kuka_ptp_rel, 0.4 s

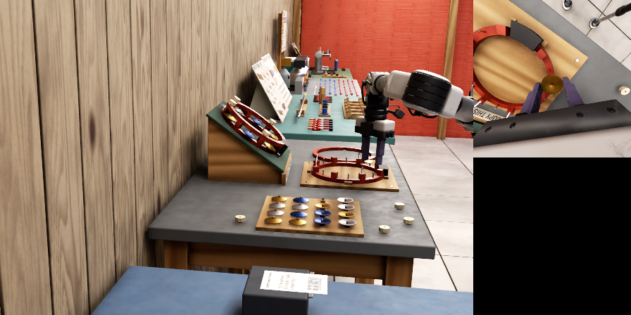R joints -51 106 80 137 73 85 52, 540 -110 82, 2 0 -100, -66 75 -1, 41. Torso joints 560. Base. Camera 797 1612 490, 8 -97 -23, -100 -9 1

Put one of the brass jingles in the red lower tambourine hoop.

PTP_REL {A1 2.50, A2 -0.75, A3 3.57, A4 1.06, A5 2.91, A6 -2.09, A7 -2.90}
GRIP(36.3)
